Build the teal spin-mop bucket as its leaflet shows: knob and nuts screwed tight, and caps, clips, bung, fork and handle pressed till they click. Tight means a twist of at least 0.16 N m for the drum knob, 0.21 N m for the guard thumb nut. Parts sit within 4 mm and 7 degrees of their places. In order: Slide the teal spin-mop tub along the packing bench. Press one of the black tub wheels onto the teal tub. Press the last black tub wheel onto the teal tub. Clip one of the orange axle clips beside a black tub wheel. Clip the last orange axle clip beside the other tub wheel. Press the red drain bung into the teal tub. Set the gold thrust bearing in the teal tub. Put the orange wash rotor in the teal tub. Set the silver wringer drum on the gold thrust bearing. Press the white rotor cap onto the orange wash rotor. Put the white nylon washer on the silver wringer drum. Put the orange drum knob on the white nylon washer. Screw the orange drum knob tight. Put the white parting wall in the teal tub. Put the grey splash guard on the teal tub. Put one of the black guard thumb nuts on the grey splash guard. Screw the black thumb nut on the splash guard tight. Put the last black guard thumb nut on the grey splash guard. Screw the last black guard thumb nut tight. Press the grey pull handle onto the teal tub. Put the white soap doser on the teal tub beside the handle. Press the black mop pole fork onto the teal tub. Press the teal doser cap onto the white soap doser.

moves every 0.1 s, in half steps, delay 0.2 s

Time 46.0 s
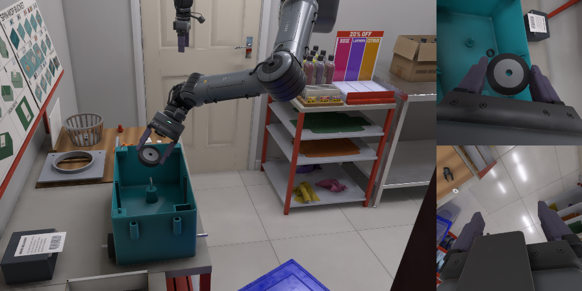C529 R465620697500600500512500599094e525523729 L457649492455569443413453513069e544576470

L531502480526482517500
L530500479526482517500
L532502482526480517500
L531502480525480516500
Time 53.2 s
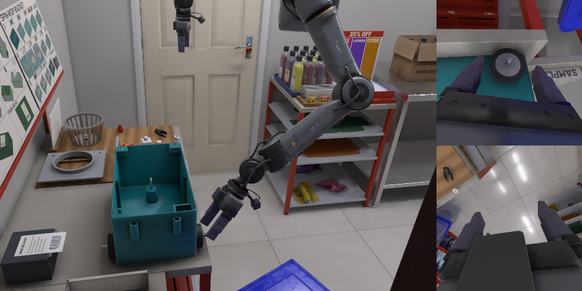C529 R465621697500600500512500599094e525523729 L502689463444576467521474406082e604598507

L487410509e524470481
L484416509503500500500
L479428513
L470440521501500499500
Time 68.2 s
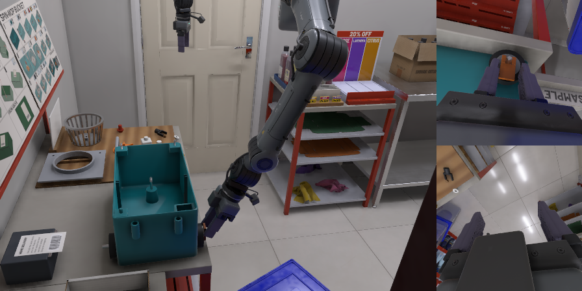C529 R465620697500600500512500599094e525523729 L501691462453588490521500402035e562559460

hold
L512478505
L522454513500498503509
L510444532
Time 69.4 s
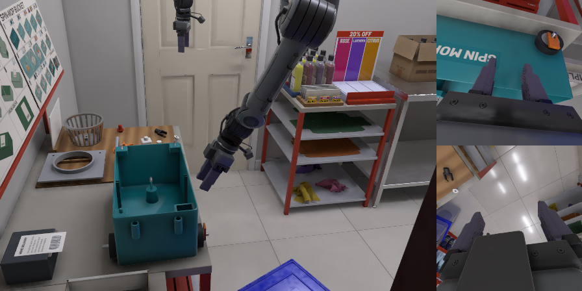C529 R465621697500600500512500599094e525523729 L496665488453588489522500402044e551540456

L467468583
L464474591
L461480594499498499500
L461484597
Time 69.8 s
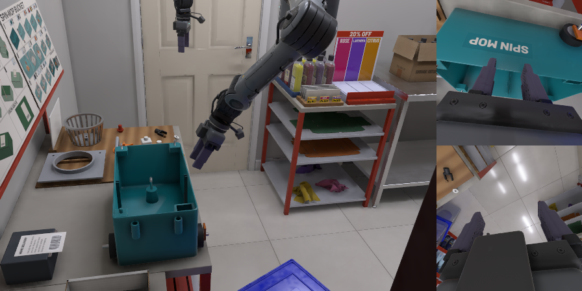C529 R465621697500600500512500599094e525523729 L489658505453588489521500402044e552545457

L461484597
L462488590
L466492584e483606574
L469494582e481596584
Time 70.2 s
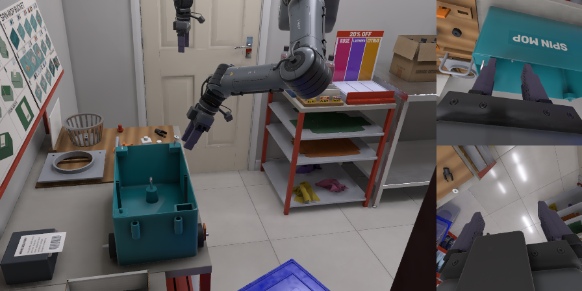C529 R465621697500600500512500599094e525523729 L481654527454588488522499403044e556572466

L467498580e478586589
L469514582500500497500e459564574
L469530579e443532553
L472556571e432502526
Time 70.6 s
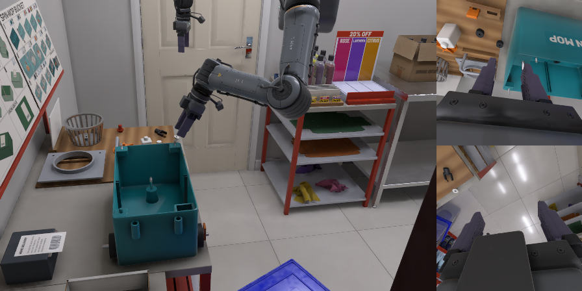C529 R465621697500600500512500599094e525523729 L473653545454588488522499403044e552594483

L478580560e424488514
L480586547
L482580540
L487566533
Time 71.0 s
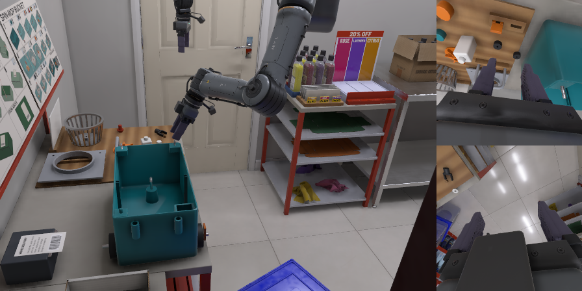C529 R465621697500600500512500599094e525523729 L468667561455589488522498403044e538597492

L492546524
L497524511
L500508503
hold
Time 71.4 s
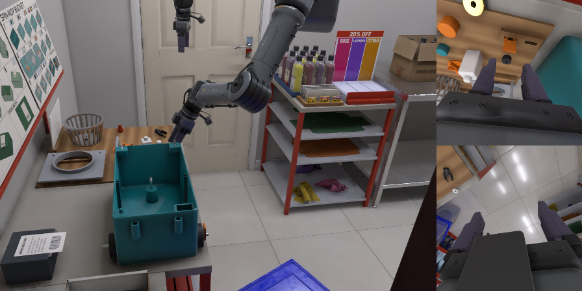C529 R465621697500600500512500599094e525523729 L465680567455588488522498403044e528597499

hold
L500518500
L501536499500498500500
L501546501
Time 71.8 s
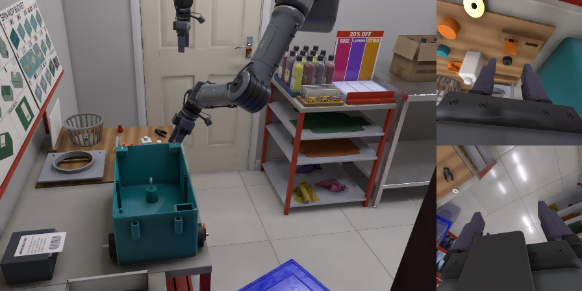C529 R465621697500600500512500599094e525523729 L465680568455588488522499403044e528597500

L500548500503498500500e488502516
L500540500503498500500e489502515
L500530500500498500469e495506512
L503518500500498500500e498504507
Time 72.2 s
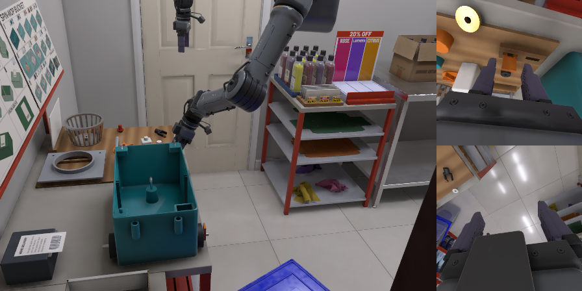C529 R465621697500600500512500599094e525523729 L465691568455589488524499403044e526598503

hold
hold
hold
hold
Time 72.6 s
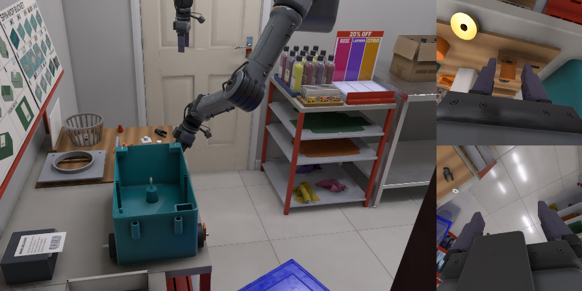C529 R465621697500600500512500599094e525523729 L465694567455589488525499403037e525599505

hold
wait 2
L500480500
L500460500
L500446497
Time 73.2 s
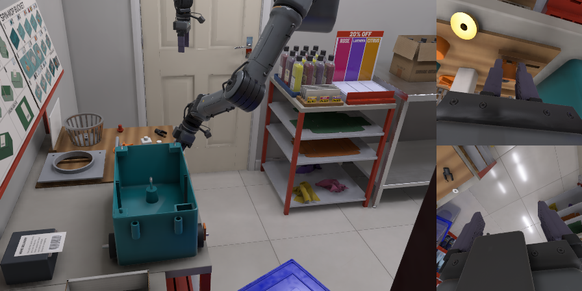C529 R465621697500600500512500599094e525523729 L465694567455589488525499403025e525599505

L501434499
L500422500
L499420501
L499434501
